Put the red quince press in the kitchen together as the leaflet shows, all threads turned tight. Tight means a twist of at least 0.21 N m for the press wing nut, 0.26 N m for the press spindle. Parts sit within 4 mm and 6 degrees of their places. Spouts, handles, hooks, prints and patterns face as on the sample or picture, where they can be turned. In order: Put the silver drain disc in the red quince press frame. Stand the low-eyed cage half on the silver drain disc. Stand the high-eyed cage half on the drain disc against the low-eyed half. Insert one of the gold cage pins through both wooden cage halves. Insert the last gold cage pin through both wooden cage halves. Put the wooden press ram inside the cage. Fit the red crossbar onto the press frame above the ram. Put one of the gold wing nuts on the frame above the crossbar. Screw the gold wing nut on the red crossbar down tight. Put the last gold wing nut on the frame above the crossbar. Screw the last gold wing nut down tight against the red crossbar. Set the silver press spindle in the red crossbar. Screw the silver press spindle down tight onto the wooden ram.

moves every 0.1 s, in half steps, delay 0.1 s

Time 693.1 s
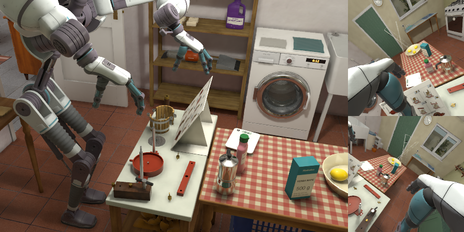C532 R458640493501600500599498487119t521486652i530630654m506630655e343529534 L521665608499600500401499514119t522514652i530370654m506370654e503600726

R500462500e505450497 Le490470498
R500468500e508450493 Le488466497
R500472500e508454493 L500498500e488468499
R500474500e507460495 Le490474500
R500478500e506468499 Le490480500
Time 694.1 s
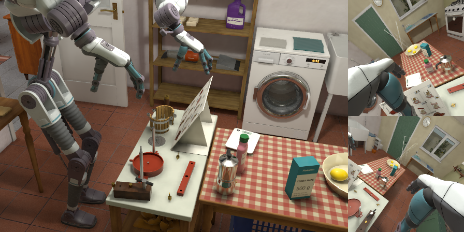C532 R458628493501600500599499487119t521486652i530630654m506630655e346511533 L521664608499600500401499513119t522514652i530370654m506370654e499589725

hold
hold
hold
R500498500
hold
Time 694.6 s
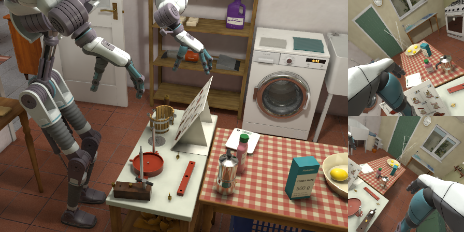C532 R458628493500600500599500487119t521486652i530630654m506630655e346511532 L521664608499600500401499514119t522514652i530370654m506370654e499589725

hold
L502498502 B500499500
L503498505 B499498500
L503498507 B499497500
L503498507 B499496500
L502498509 B499495500
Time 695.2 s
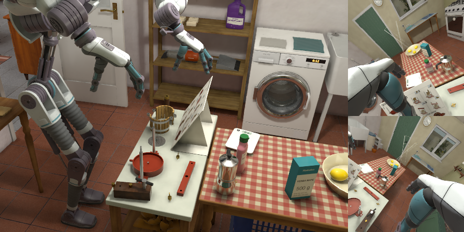C532 R458627492500600500599500487119t521486652i530630654m506630655e346511531 L521664608499600500401499513119t522514652i530370654m506370654e498589726

L504500511 B498493500
L505500513 B498492500
L507500516 B498492500
L509498516 B498492500
L508498520 B497491500
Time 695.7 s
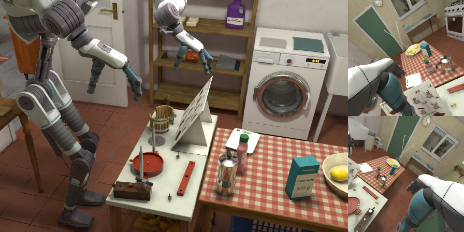C532 R456628488500600500599500487119t521486652i530630654m506630655e344511528 L521664608499600500401499514119t522514652i530370654m506370654e496590726

L508498520 B497489500
L509500523e493494521 B497488500
L509500523 B497488500
L509498523 B497487500
L508500526 B497487500
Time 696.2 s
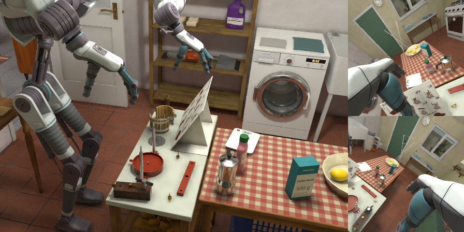C532 R454628482500600500599500487119t521486652i530630654m506630655e342511521 L521664608499600500401499514119t522514652i530370654m506370654e492589726

L512500527 B496486500
L512500527 B496485500
L512500529 B496485500
L512498529 B496485500
L513498532e490494528 B496484500
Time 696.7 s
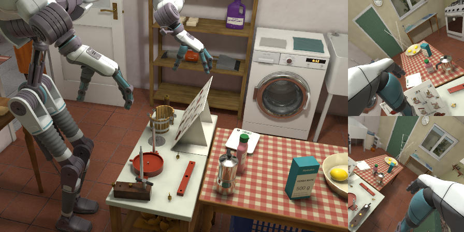C532 R451627475501600500599499487119t521486652i530630654m506630655e339511514 L521664608499600500401499514119t522514652i530370654m506370654e487590726

L515498534 B496483500
L513500532 B495483500
L513502532 B495483500
L511500533 B496483500
L513498534 B496483500
